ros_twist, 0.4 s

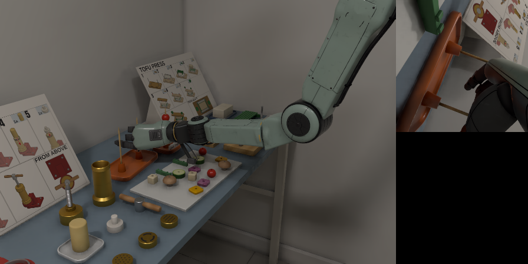R 773 -97 77, 79 -52 -32, 56 83 5, 75, tips 20 -7 148, 20 122 149, 8 52 90, -13 49 79. Camera 38 876 577, 43 -83 -36, -89 -46 0

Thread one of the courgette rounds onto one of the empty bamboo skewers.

twist: {linear: {x: -0.043, y: 0.025, z: 0.008}, angular: {x: 0.11, y: 0.17, z: -0.06}}
gripper: {position: 0.051}
thumb: {thumb_x: 0.002, thumb_y: 0.037, thumb_z: 0.000}
index: {index_x: 0.000, index_y: -0.035, index_z: 0.001}
middle: {middle_x: 0.000, middle_y: 0.000, middle_z: 0.000}
ring: {ring_x: 0.000, ring_y: 0.000, ring_z: 0.000}
